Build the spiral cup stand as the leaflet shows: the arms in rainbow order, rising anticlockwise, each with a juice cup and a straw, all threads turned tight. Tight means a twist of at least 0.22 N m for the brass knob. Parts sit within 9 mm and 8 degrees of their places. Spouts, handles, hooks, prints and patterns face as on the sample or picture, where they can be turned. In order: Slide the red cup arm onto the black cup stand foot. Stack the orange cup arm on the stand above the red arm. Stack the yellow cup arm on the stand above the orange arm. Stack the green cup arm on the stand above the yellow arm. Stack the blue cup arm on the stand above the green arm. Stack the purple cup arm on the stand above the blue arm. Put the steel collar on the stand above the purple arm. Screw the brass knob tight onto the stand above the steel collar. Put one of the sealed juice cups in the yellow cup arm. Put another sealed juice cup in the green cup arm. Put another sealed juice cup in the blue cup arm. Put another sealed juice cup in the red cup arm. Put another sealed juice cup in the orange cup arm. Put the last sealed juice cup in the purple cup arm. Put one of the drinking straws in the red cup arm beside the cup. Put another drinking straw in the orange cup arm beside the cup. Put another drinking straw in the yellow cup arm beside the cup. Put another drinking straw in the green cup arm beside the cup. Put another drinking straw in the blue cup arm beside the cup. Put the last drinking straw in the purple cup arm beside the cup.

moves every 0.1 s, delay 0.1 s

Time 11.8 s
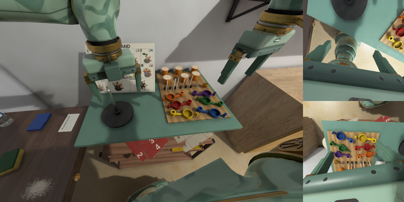C548 R568549317500600500406500465110e608479258 L475559309500600500593500536110e416499268

hold
R499505501e504504505 L494499496500498500500
R496513503500500500497e509511514 L484498491500495500500
R493526506e516521526 L470498484500490500500
R491538509500500500497e515525534 L457498477500485500500
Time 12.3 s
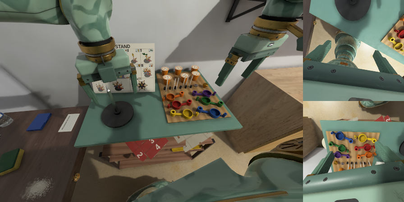C548 R567552318501600499406500465107e609481261 L471558307500600500592500540110e413499267

R489547511e508523537 L448499472500482500500
R488551512e501519538 L444500470500480500500
R488552512e496518539 L442501469499480500500
R488552512501500500496e493519539 L443501469499480501500
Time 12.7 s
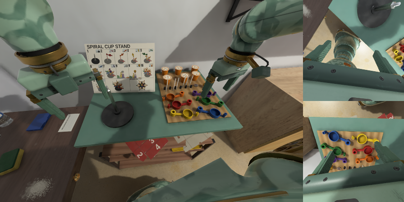C548 R563572323501600499406500465104e613490276 L449558295500600501578499563110e395499253

R489550511 L443501469499480501500
R490548511 L443500469499480501500
R492538509 L443501469499480500500
R495527506 L443501468499480500500
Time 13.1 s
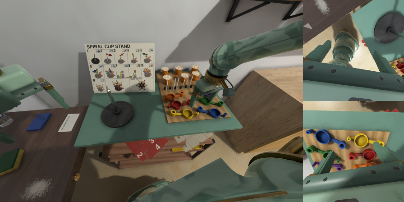C548 R559593328501600499406500465100e609498292 L426559283500600500557500582110e379504232

R497515503 L443501468499480501500
L443501468499480501500
L445501470500481501500
L447501471500481501500
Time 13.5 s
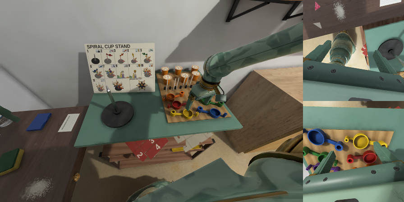C548 R557598329501600499406500465100e607501298 L402559270501600500532500595110e370514209

L456501476499484501500
L468502483499489501500
L482501490499494501500
Le499506497
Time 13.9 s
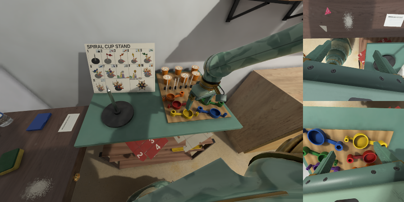C548 R557598329501600500406500465100e607501298 L386560261501600500512500599110e368524195

hold
L500500500
hold
R500497500e498496500 L500497499
R501490500e494484498 L500490499e500497501
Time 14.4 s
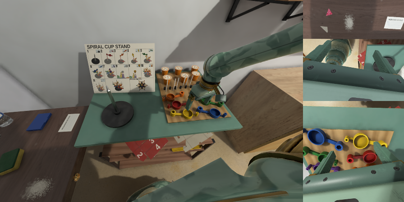C548 R557599329501600500406500465100e607501298 L385561261500600500511500599110e368526194

R501481499e491473496 L500481499e500492502
R500474499e491468494 L500475498501499500500e500487502
R500476499e493472496 L501476499e501484501
R501480499e495476498 L501480499500500500500e501483501
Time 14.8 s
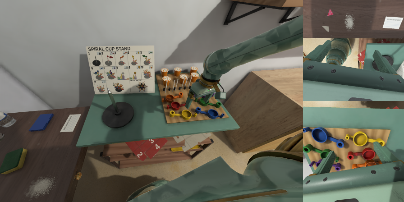C548 R557596331501600500406501465100e603497298 L384558262500600500511500599110e367528196

R501481500e496477499 L500481500e501482501
R500479500e496476498 L500479500e501480501
R500480500e496477498 L500480500e501481501
R500481500e496479499 L500481500e501483501
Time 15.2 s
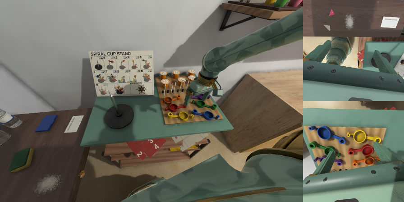C548 R556596334501600500406500465100e600495300 L383559265500600500511500599110e367529200

R500485501e496480501 L500485501e501484501
R500491500e495485503 L500491501e501488500
Le500496500
R500500500
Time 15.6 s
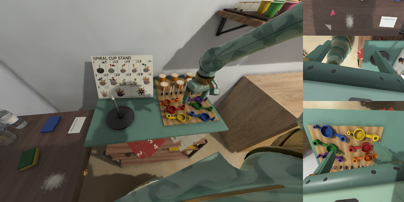C548 R555599337501600500406500465100e597496303 L382560268500600500511500599110e366530203

hold
L500499500
hold
B502503498
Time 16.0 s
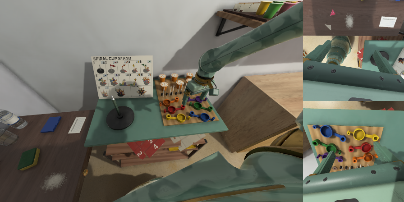C548 R555599337501600500406500465100e597496303 L382561268500600500511500599110e366531203

B507510492
B514519485
B520527479
B524532475
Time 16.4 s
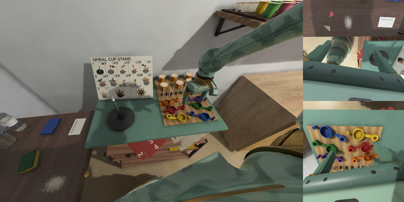C548 R554599337500600500406500465100e596496304 L382560268499600500511500599110e365531203

B526534473
B525533474
B522528478
B516521484
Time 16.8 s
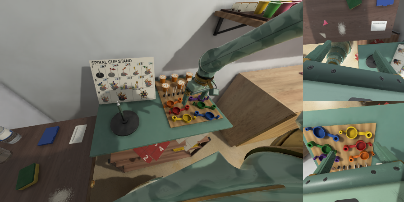C548 R555599337501600500406500465100e597496303 L382561268500600500511500599110e366531203

B509512491
L503498498500500500500
L503498498
hold
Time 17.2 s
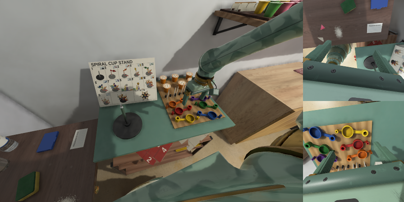C548 R555599337501600500406501465100e597496303 L382561268500600500511500599110e366531203

hold
hold
hold
hold
